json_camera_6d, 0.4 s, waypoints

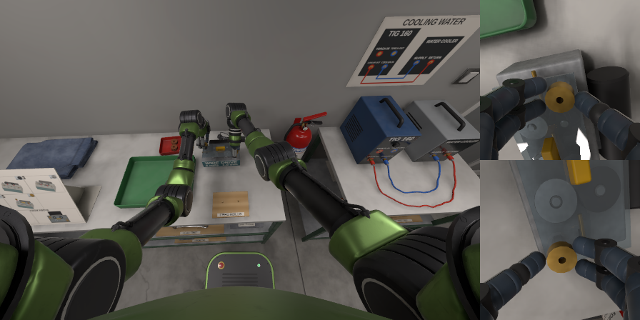R -22 -45 930, 1 46 89, 8 -88 46, 25, tips 0 -22 145, 12 20 147, -12 21 146. L -189 -89 956, -2 61 79, 26 -76 59, 24, tips 0 21 146, 12 -20 147, -12 -20 147. Base. Head 0 57. Camera 1720, 0 -54 -84
{"right": {"position": [-0.022, -0.045, 0.930], "rotation": [-0.997, -0.070, 0.044, 0.082, -0.883, 0.463], "gripper": 0.025, "thumb": [0.000, -0.022, 0.145], "index": [0.012, 0.020, 0.147], "middle": [-0.012, 0.021, 0.146]}, "left": {"position": [-0.189, -0.089, 0.956], "rotation": [-0.965, -0.220, 0.145, 0.263, -0.761, 0.594], "gripper": 0.024, "thumb": [0.000, 0.021, 0.146], "index": [0.012, -0.020, 0.147], "middle": [-0.012, -0.020, 0.147]}, "base": [0.000, 0.000, 0.000], "head": [0.001, 0.996]}

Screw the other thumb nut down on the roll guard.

{"right": {"position": [-0.023, -0.046, 0.931], "rotation": [-0.889, -0.384, 0.248, 0.455, -0.792, 0.406], "gripper": 0.003, "thumb": [0.000, -0.006, 0.140], "index": [0.012, 0.007, 0.143], "middle": [-0.012, 0.009, 0.143]}, "left": {"position": [-0.189, -0.087, 0.956], "rotation": [-0.790, -0.514, 0.333, 0.610, -0.614, 0.501], "gripper": 0.002, "thumb": [0.000, 0.004, 0.138], "index": [0.012, -0.007, 0.141], "middle": [-0.012, -0.006, 0.141]}, "base": [0.000, 0.000, 0.000], "head": [-0.002, 0.994]}
